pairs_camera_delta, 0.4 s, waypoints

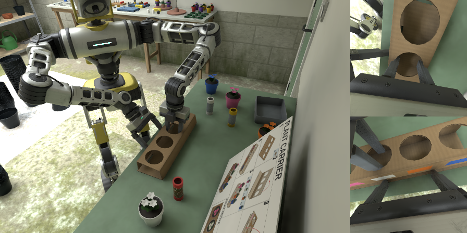R -84 92 929, 61 76 25, -43 57 -70, 110. L -5 56 931, -3 77 64, 91 29 -30, 46. Base. Camera 664, -3 -79 -62

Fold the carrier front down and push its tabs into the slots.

R: position x=+5 y=+3 z=-2 rotation rx=-0.1 ry=+0.9 rz=+0.2 | L: position x=+4 y=+2 z=-1 rotation rx=-0.1 ry=+0.5 rz=-0.6 grip=+6 | base forward=+0 left=+0 turn_left=+0.0
